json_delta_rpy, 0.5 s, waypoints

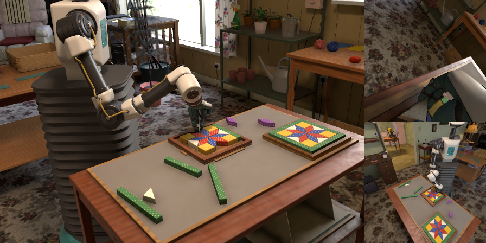R 452 -175 55, 0 0 -100, 32 95 0, 26, tips 15 26 124, 24 69 126, 6 66 125, -10 43 56, -22 42 51. Base. Camera 486 -1479 656, -7 91 -41, 100 5 -5

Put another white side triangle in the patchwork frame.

{"arm": {"position": {"x": -0.9, "y": 1.0, "z": -7.9}, "rotation": {"roll": 0.0, "pitch": 0.0, "yaw": 0.1}, "grip": 0.13, "thumb": {"thumb_x": 0.7, "thumb_y": 1.3, "thumb_z": -0.8}, "index": {"index_x": -1.0, "index_y": -3.0, "index_z": -0.9}, "middle": {"middle_x": 0.2, "middle_y": 1.1, "middle_z": 0.1}, "ring": {"ring_x": 0.0, "ring_y": -1.0, "ring_z": 3.2}, "little": {"little_x": 0.9, "little_y": -1.0, "little_z": 3.1}}, "base": {"forward": -0.2, "left": 0.4, "turn_left": 0.0}}
